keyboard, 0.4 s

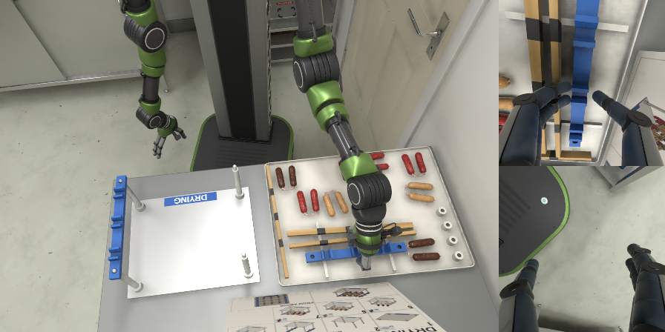R -419 1337 887, -12 99 -12, -68 -17 -71, 126, tips 0 -75 146, 12 74 147, -12 74 147. L 228 1000 304, 0 100 0, 9 0 -100, 31, tips 0 24 145, 12 -23 146, -12 -23 146. Base. Camera 1820, -5 87 50, 100 6 0

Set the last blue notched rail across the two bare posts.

L> x5 thumb 0 -3 0 index 0 4 0 middle 0 4 0
